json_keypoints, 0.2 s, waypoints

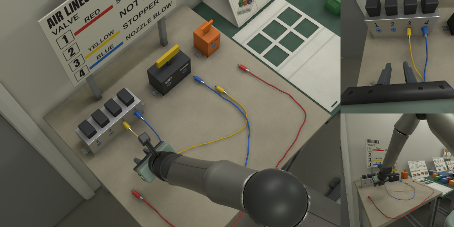R 216 -590 908, 2 -65 -76, -100 -3 0, 29. Base. Camera 403 -187 2026, -27 -35 -89, -70 71 -7
{"arm": {"points": [213.4, -512.0, 999.0, 240.5, -589.1, 907.8, 191.9, -590.8, 907.8]}, "base": [0.0, 0.0, 0.000]}

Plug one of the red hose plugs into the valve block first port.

{"arm": {"points": [252.0, -473.0, 987.6, 280.2, -554.1, 900.3, 231.6, -556.7, 900.5]}, "base": [-0.2, 0.0, 0.000]}
